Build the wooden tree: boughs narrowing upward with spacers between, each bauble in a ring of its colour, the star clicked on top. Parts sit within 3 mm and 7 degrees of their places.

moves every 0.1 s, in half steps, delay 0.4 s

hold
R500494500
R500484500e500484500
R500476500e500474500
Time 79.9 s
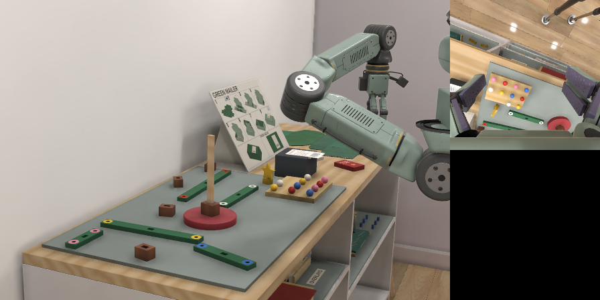C514 R605587693500600500495500400120e547558631

R500478500e498476500
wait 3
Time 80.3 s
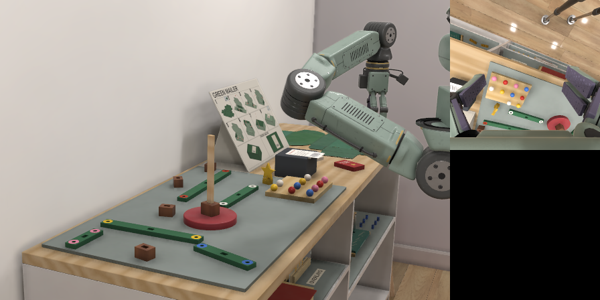C514 R605584693500600500495500400120e547554631

hold
hold
hold
B501496500
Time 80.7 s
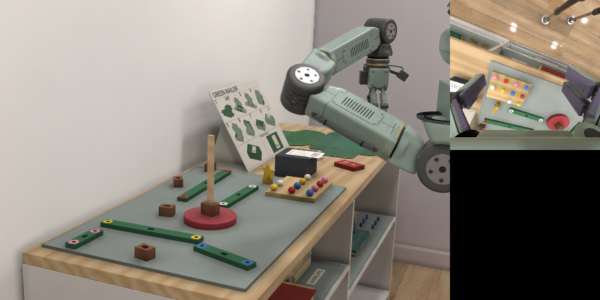C514 R605582693500600500495500400120e547553631

B503490499
B505482499
B506476498
B508471498
B509466498
B510464498
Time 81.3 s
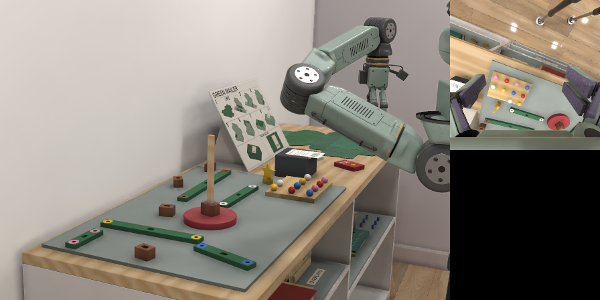C514 R604582696500600500494500400120e546553636

B510462497
B510461497
B510460497
B510462497
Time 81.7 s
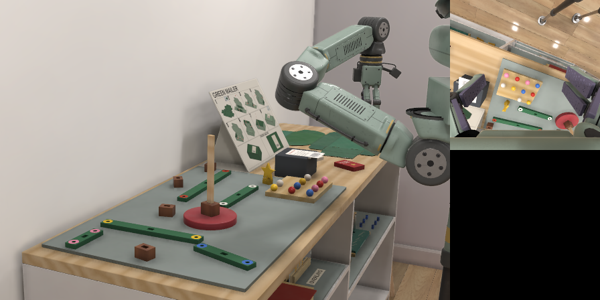C514 R602582710500600500494500400120e543553651

B510466498
B509469498
B507474498
B505481499
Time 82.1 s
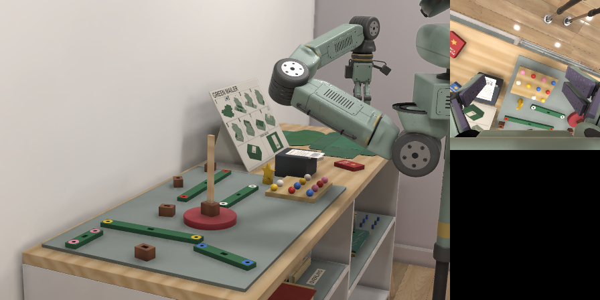C514 R600582728500600500493500400120e540553670

B503487499
B501493499
hold
hold
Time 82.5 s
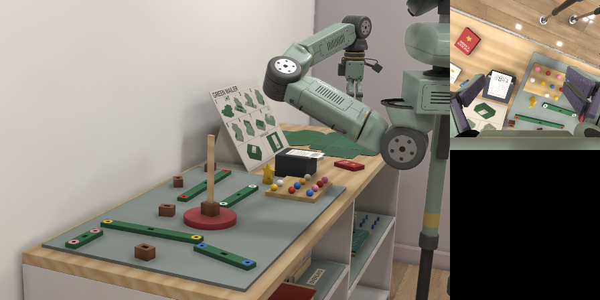C514 R597583742500600500492500400120e538553682

hold
hold
R498502500500498500460
R485504499500486500460
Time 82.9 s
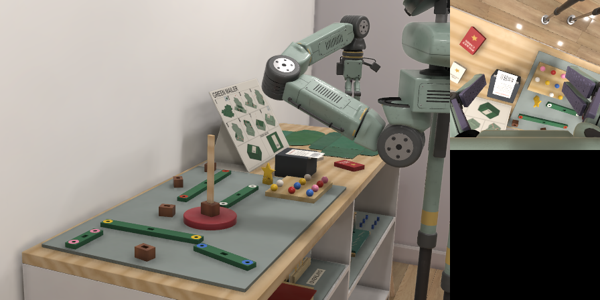C514 R597582745500600500492500400120e538553684

R469510497500474500460
R441520495500468500460
R417530494500468500460
R404534493500470500460
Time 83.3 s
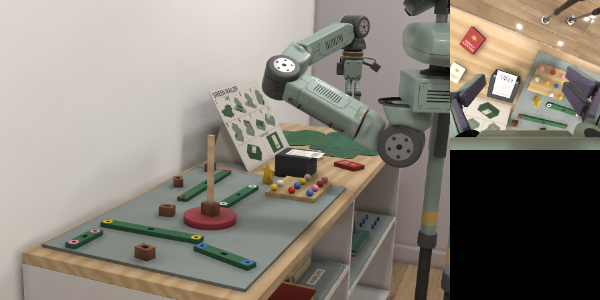C514 R597583744500600500494500400118e538553683

R402534492500470500460e480498429
R402534494500470500463e486492431
R402532494500472502500
R402534494500474502500
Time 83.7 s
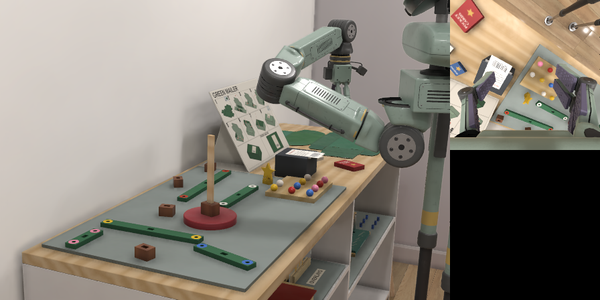C514 R582588743500600500518500402087e532557672

R398536493500472500500
R402534492500472500500
R400534492500472502500
R398536493500472502500
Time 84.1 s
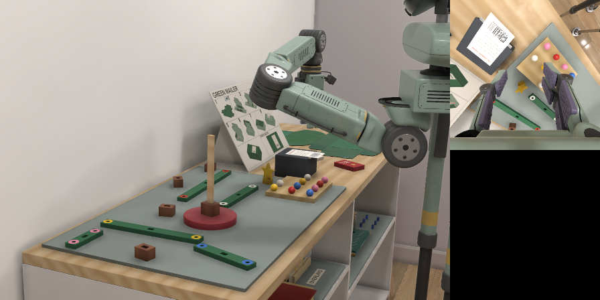C514 R560595742500600500539500408050e528558659

R406534493500474502500
R444520496500484502500
hold
hold
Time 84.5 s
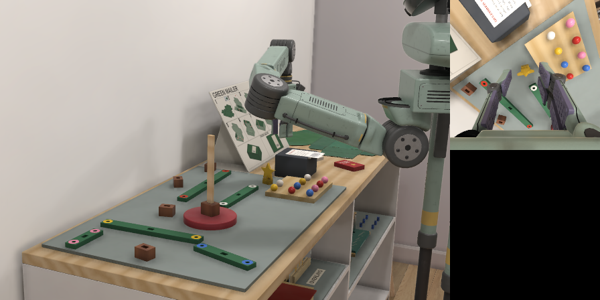C514 R538603740501600500558500418046e526563652

hold
hold
hold
R482508500500490500500
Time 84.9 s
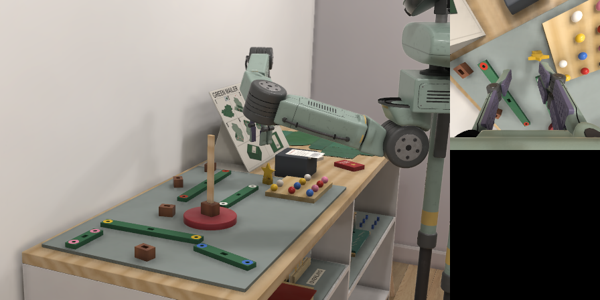C514 R528607739500600500566500425046e526565651

R461518499500480500500
R437532496500474500500
R421540496500474500500
R415542495500474500500
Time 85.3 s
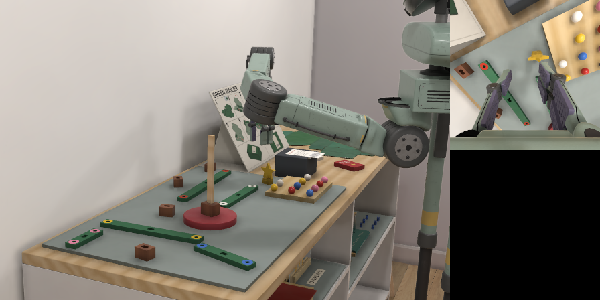C514 R526607740500600500568500426046e526565651

R413544495500474500500
R415544495500474502500
R421546496500474502500
R444544496500478502500
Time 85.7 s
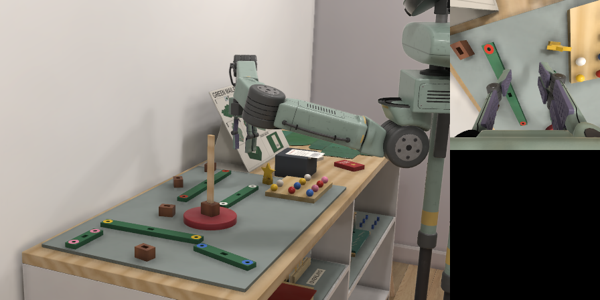C514 R510615739500600500581500441046e525569651

R471538498500482502500
R490520500
hold
R500500500
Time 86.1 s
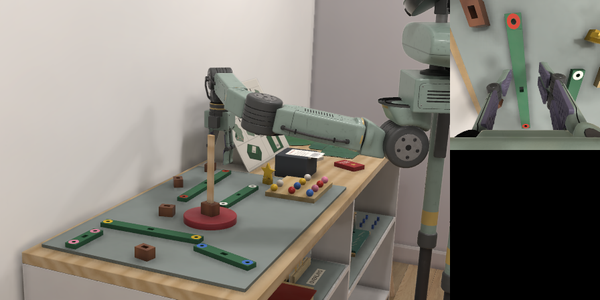C514 R494625738501600500590499457046e524574653

R500500500500500500500
hold
R500504500
R500520500
R500536500
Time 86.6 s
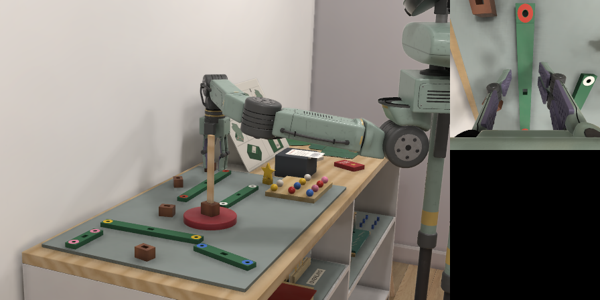C514 R493628738500600500592500461046e524575653

R500540500
R500538500500500500475
R500526500
R500512500
hold
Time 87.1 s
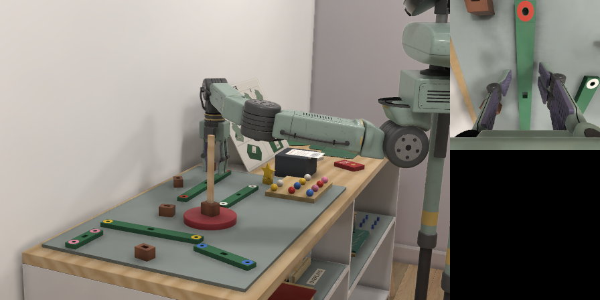C514 R493633738500600500592500461046e523578653

hold
hold
hold
hold
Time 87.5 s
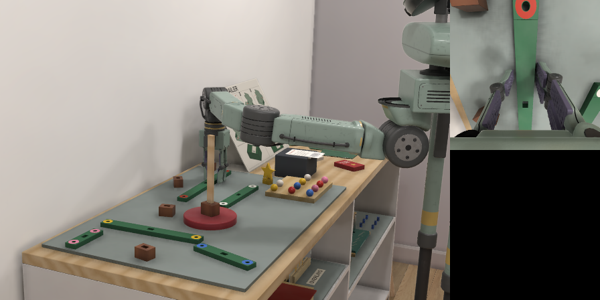C514 R493638738500600500592500461031e523580653

R500478498500492500500
R500456492498482500500
R499440476496472501500
R497438462496468501500
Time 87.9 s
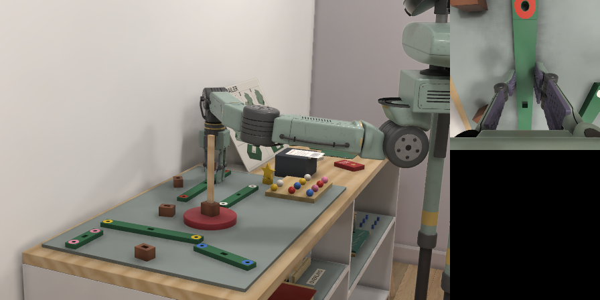C514 R493638738500600500592500461029e523580653

R496434448496466501500
R496432437496466501500
R494428430496466499500
R493430426496466499500e511470450
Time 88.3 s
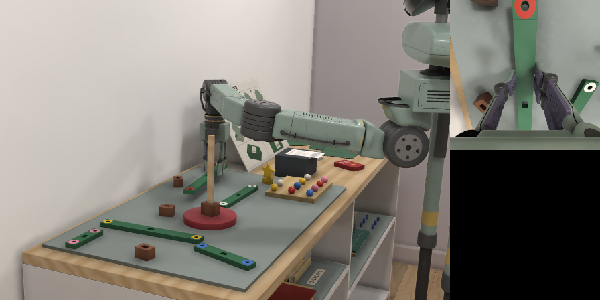C514 R493628734500600498597500476029e524573649

R493434424496466499500e514470452
R491434426496468499500
R491432424496468499500
R490434420498468498500
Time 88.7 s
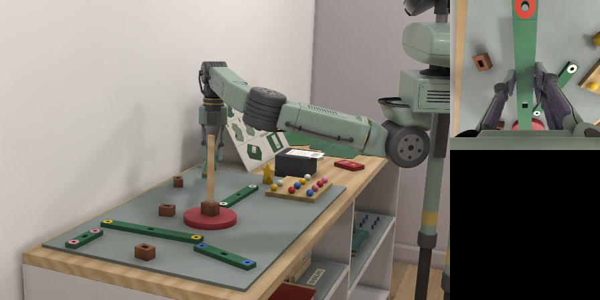C514 R491613720500600496600500502029e526565638

R490438422498468498500
R488440421498468498500
R488442419498470498500
R484444413498470498500
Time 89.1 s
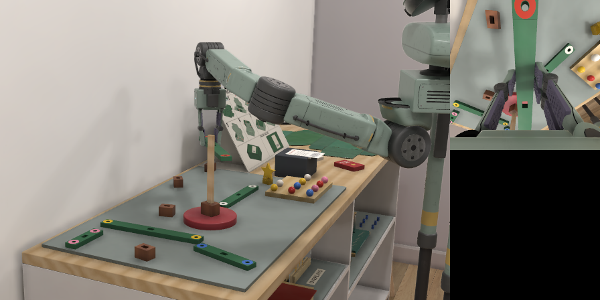C514 R489598703501600494596500528029e530557627

R485452415500472500500
R482456414500474502500
R481462408500474502500
R480472412503472503500
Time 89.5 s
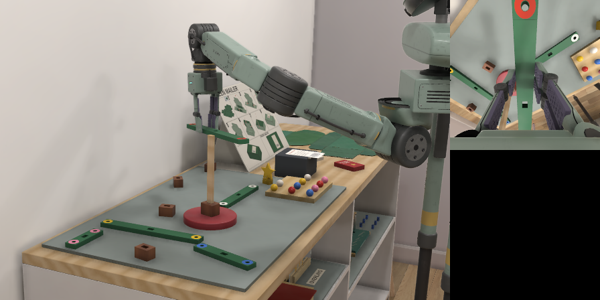C514 R487585685504600494587500550029e536551618

R485490434505474505500
R490502455506478507500
R495506479503488505500
hold
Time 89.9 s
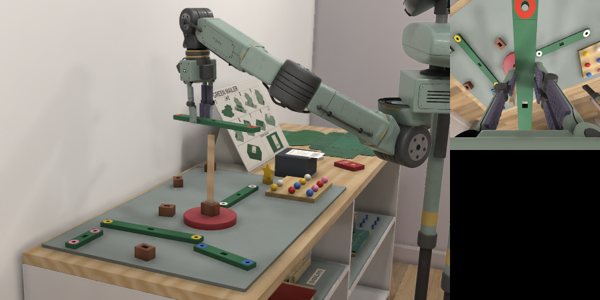C514 R483576665504600496575500567029e542548608

hold
hold
hold
R498504500
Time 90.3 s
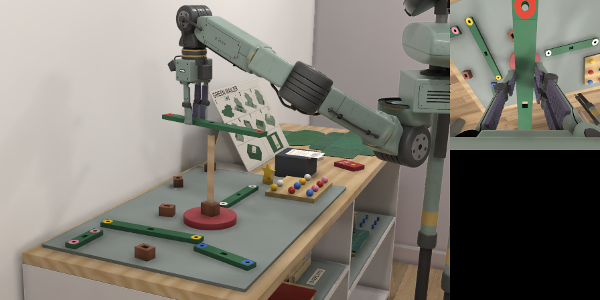C514 R481576657500600500565500576029e545548603

R498508500500498498500
R498510502
R500510502
R500510500
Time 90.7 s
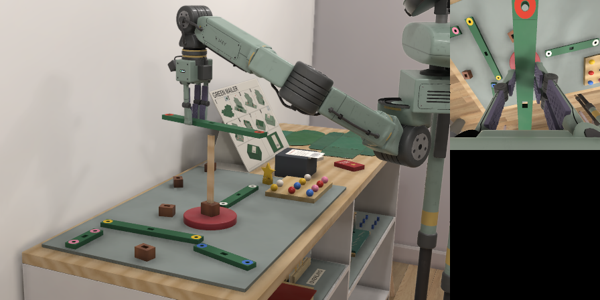C514 R481576657500600500565500576029e545549603

R500510498
R500510500
R500510500
R500508500
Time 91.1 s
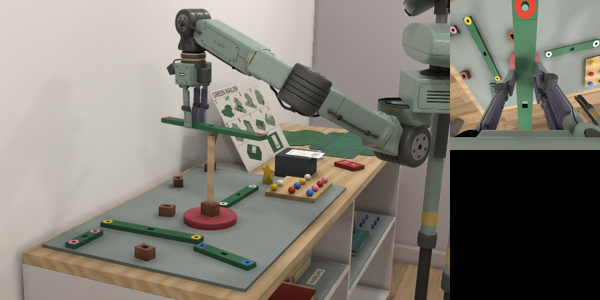C514 R480578657501600500564500576029e545550603

R500510500
R500510500
R500510500
hold
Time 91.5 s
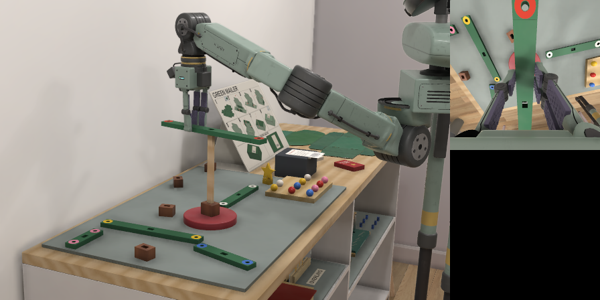C514 R480581657501600500564500576029e544551602

hold
hold
R500518500
R500538500
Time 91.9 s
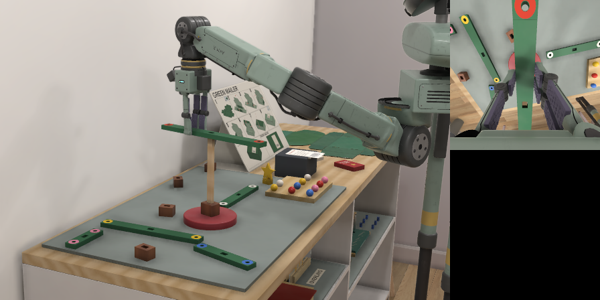C514 R481583657501600500565500576029e544551601

R500554498500500500500
R500564500
R500568500
R500568500
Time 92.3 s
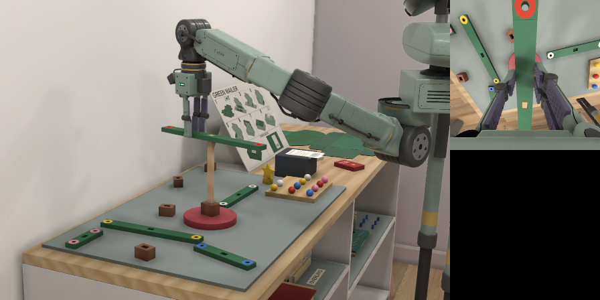C514 R481587657500600500565500576029e544553600

R500568500
R500568500
R500566500
R500564500
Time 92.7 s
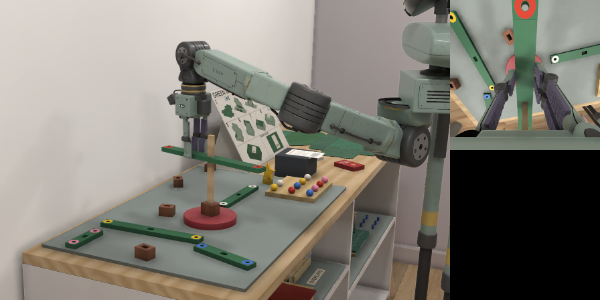C514 R481601657500600500565500576029e544560596

R500560500
R500548500
R500534500
R500522500
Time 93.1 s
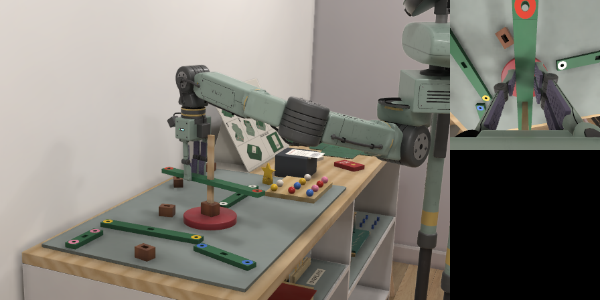C514 R481617657500600500565500576029e543567594

R500512500
R500504500500500500511
hold
hold
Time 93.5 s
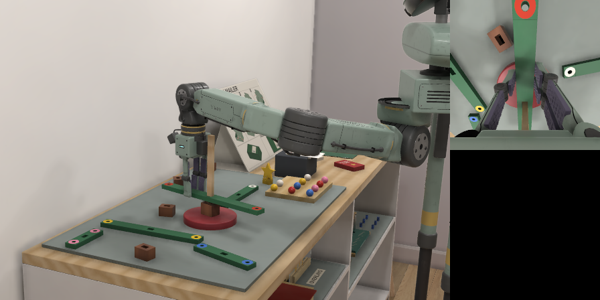C514 R481625657500600500565500576029e543571593

hold
hold
hold
R503476505497498497500
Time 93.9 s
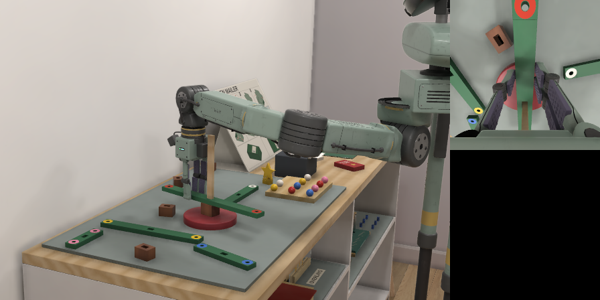C514 R481625657500600500565500576039e543571592

R510454516495496495500
R534456539494494493500e489478523
R561472560494492493500
R577488567497492495500
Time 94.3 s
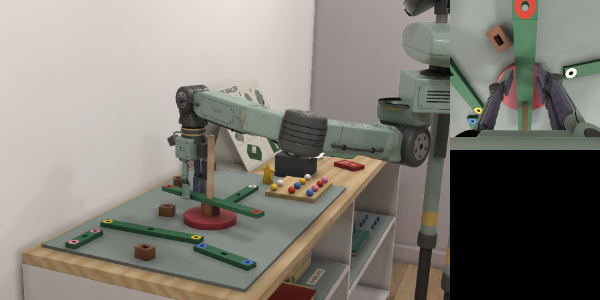C514 R481624657501600499564500577040e543570593

R583498567497494497493
R586504562500494498500
R588506560500492500500
R590506559502492500500
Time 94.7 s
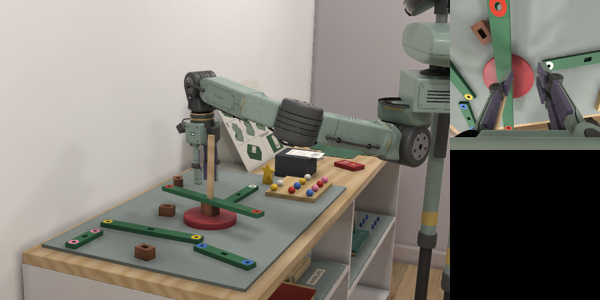C514 R492617669505600496560500580040e541566598

R591504557502492500500
R591504555502494500500
R592506553502494500500
R595506554502492502500
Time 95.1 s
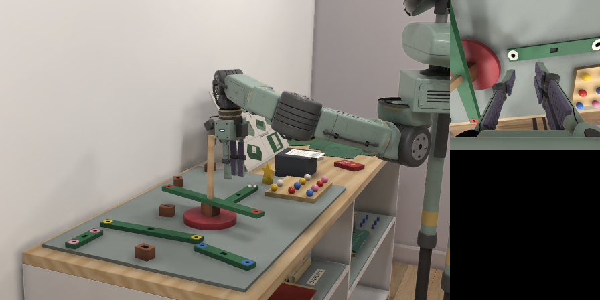C514 R512618682505600495556501583033e540563600

R594504552502492502500
R592504551502494502500
R592506553502494502500e473506551
R592506553502492502500e465522561
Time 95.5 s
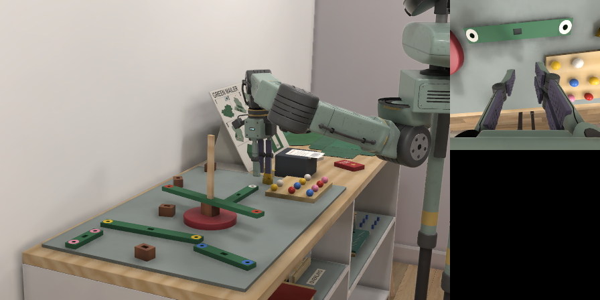C514 R532619694504600497551501586033e538559606

R592508551502492500500e473504570
R592508551502492502500e473504580
R587512548502492502500e473514586
R568520538502490502500e481510570
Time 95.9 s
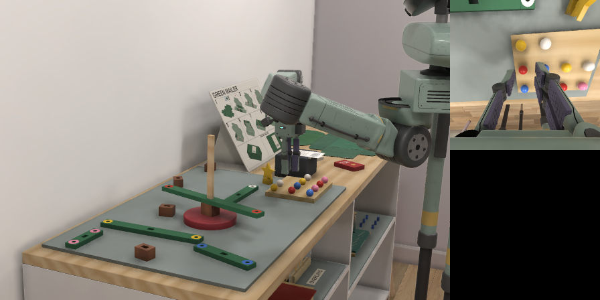C514 R553620705502600498546501589033e533558618

R542524523502490502500
R521516510
hold
hold
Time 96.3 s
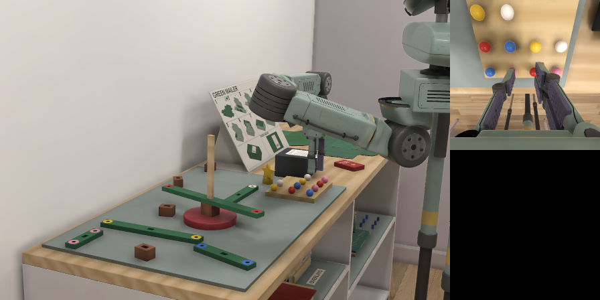C514 R570623715501600499541501591033e528559635

hold
R498518500
R498534500
R500538500
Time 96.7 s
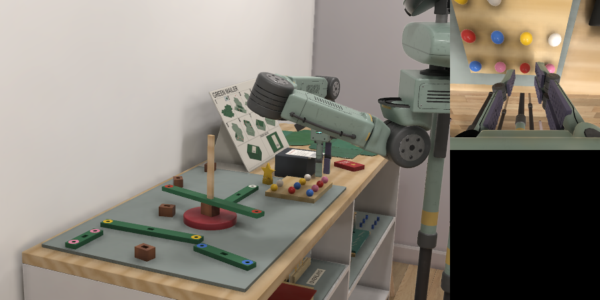C514 R573625716500600500539500592033e528559638

R502534500500500500477
R500522498
R500510498
hold
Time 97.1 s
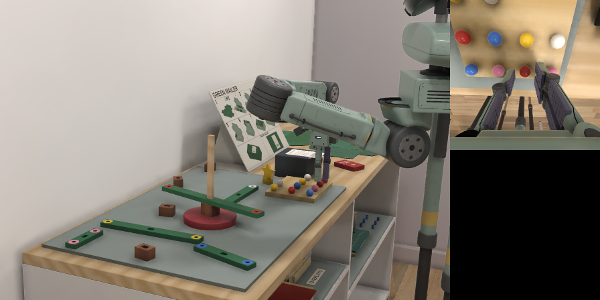C514 R573631716501600500538500592033e527561639

hold
hold
hold
hold
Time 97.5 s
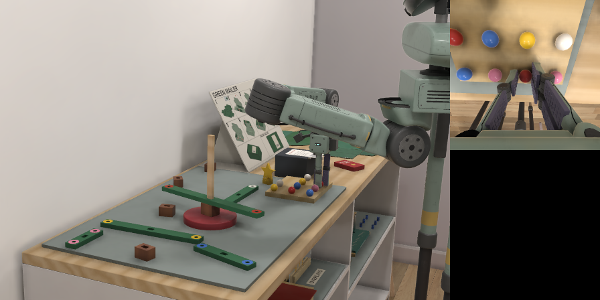C514 R573634716500600500538500592020e527562639

R498476500
R495450497500496500500
R476436477500486500500
R455436455500476500500
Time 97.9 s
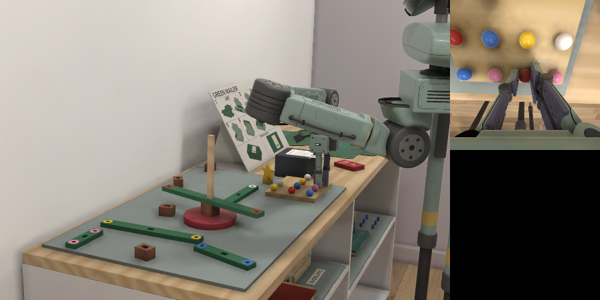C514 R573634716500600500538500592019e527562639

R439448440500474500500e525498402
R431460432498478500500
R426468429498480500500
R424470427498478500500
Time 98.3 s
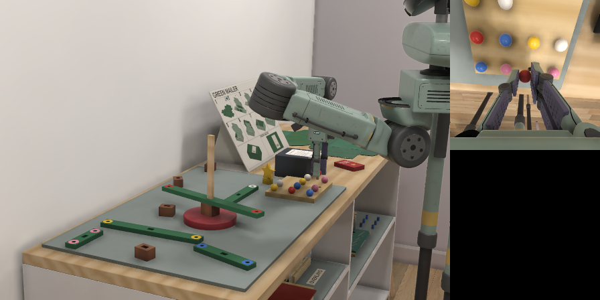C514 R568622711500600501529499596019e530557629

R426474427498480500500
R426474429498480500500
R426472427500480500500
R426472427500480500500e540514442
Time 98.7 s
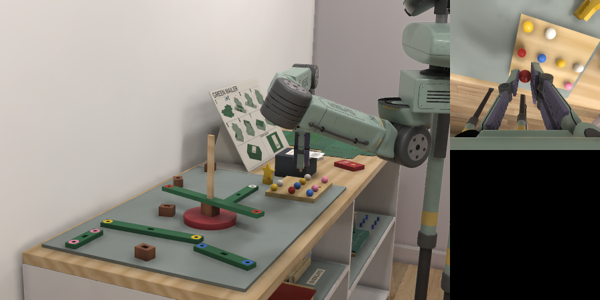C514 R552614696500600501513499599019e538559607

R426472427498480500500e534512453
R427474431498480500500
R424472429498480502500e542480468
R426472429498480502500e545464473
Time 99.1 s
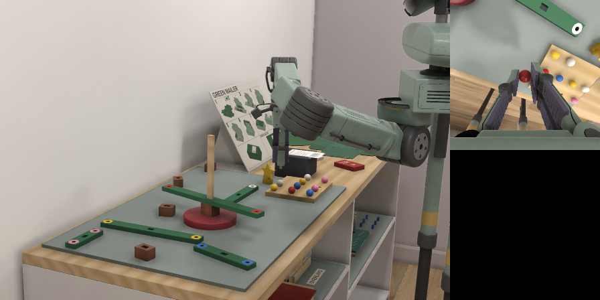C514 R536607680501600501498499600019e547562591

R426472429498480500500e534474480
R429474432498478500500
R447482449498476502500
R466488467498478502500
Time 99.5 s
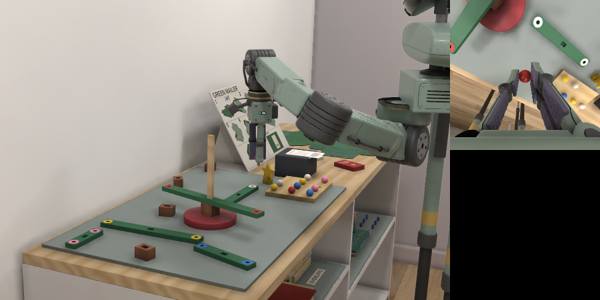C514 R520601664500600501483499598019e556559584

R482492484
R493498495500496500500
hold
hold
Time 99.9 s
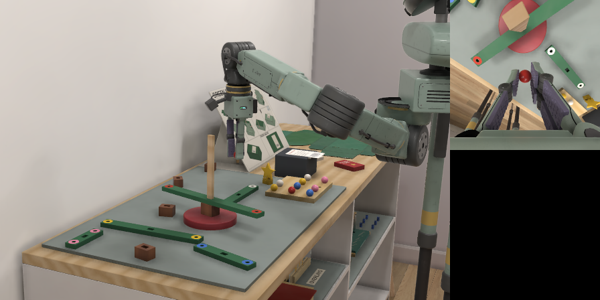C514 R508597653500600500466500594019e559557582

R489504515500512502500
R474508529500526502500
R453516548498532500500
R434522560498534502500
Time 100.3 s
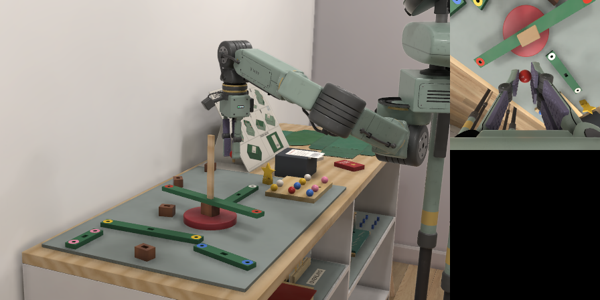C514 R507596652500600500465500594019e559557582

R422526561500536502500
R417528550500536502500
R412532537500536502500
R407534525500538502500
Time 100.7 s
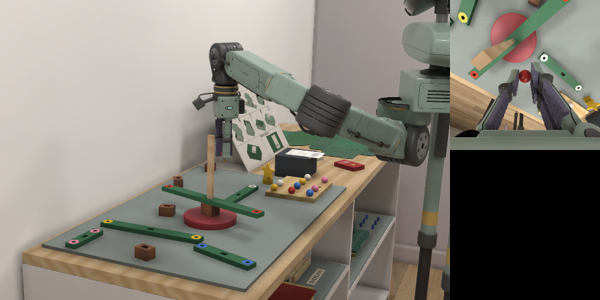C514 R497600661500600500486500599019e549559591

R405536516500536502500
R410536510500536502500
R436536506500532502500
R460532503500528502500
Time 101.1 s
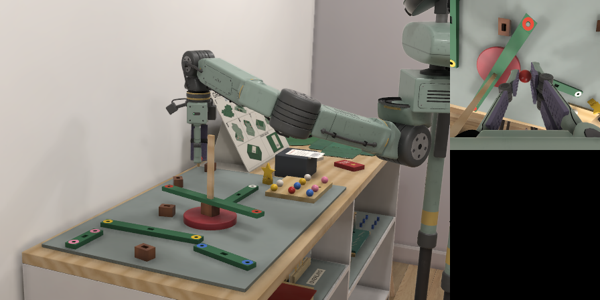C514 R478606670500600500514500599019e537564605

R482520500500516502500
hold
hold
hold
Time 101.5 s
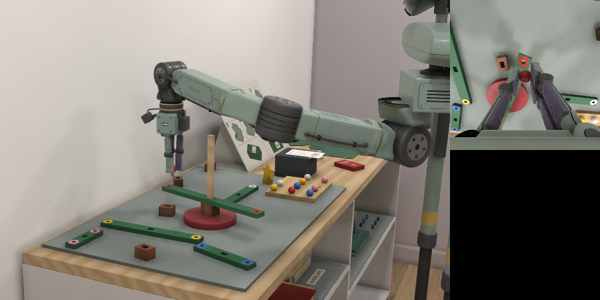C514 R464614672500600500537500593019e531569614

hold
R500510500
R500520500
R500522500
R500518500
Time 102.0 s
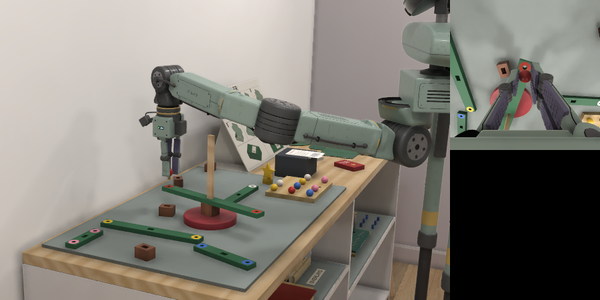C514 R463615672500600500539500592019e531570614

R500514500500502500500
R500514500
R500514500500500500500
R500512500
